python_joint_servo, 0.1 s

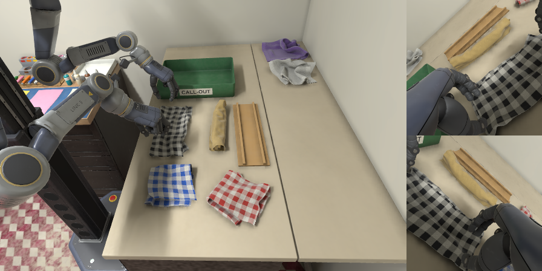R joints 43 46 -119 109 3 -71 80, 378 -32 79, -1 6 -100, 99 16 0, 37, tips 15 21 125, 24 73 126, 7 74 126, -10 40 66, -21 39 60. L joints 35 -17 -25 114 11 -66 -23, 385 169 79, -1 -7 -100, -98 18 0, 38, tips 15 -21 124, 24 -73 125, 6 -73 125, -10 -40 66, -22 -39 60. Torso joints 807. Base. Camera 602 -631 641, -8 71 -70, 100 4 -7
right.servo_j([0.759, 0.794, -2.071, 1.898, 0.053, -1.242, 1.389])
right.gripper.move(0.037)
right.move_thumb(0.015, 0.021, 0.125)
right.move_index(0.024, 0.073, 0.126)
right.move_middle(0.007, 0.074, 0.126)
right.move_ring(-0.010, 0.040, 0.066)
right.move_little(-0.021, 0.039, 0.060)
left.servo_j([0.603, -0.293, -0.437, 1.990, 0.188, -1.146, -0.400])
left.gripper.move(0.038)
left.move_thumb(0.015, -0.021, 0.124)
left.move_index(0.024, -0.073, 0.125)
left.move_middle(0.006, -0.073, 0.125)
left.move_ring(-0.010, -0.040, 0.066)
left.move_little(-0.022, -0.039, 0.060)
torso.move(0.807)
base.move(0.000, 0.000, 0.000)

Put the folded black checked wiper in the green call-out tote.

right.servo_j([0.766, 0.856, -2.095, 1.913, 0.098, -1.157, 1.312])
right.gripper.move(0.038)
right.move_thumb(0.015, 0.021, 0.124)
right.move_index(0.024, 0.074, 0.126)
right.move_middle(0.006, 0.074, 0.126)
right.move_ring(-0.010, 0.041, 0.066)
left.servo_j([0.590, -0.213, -0.410, 1.954, 0.295, -1.229, -0.517])
left.move_thumb(0.015, -0.020, 0.124)
left.move_index(0.024, -0.074, 0.125)
left.move_ring(-0.010, -0.040, 0.065)
